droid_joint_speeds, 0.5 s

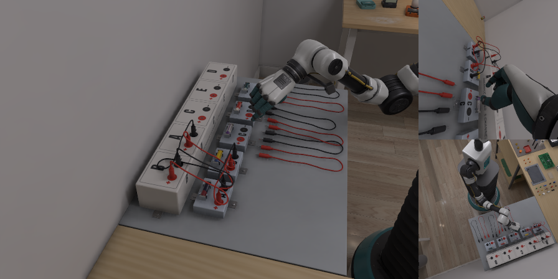R joints 32 15 99 22 -70 -39, 636 -305 940, 44 -25 -86, 79 57 24, 13, tips 15 27 125, 15 66 126, 6 44 74, -10 40 66, -21 39 60. Torso joints 314. Base. Camera 1049 501 1576, -24 -74 -63, -95 33 -2

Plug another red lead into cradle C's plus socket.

[-0.22, -0.34, -0.01, -0.27, 0.17, -0.91, 0.87, 0.000, 0.000, 0.000, 0.000, 0.000, 0.000, 0.000, 0.000, 0.000, 0.000, 0.000, 0.000, 0.000, 0.000, 0.000, 0.000, 0.000, 0.000, 0.000]
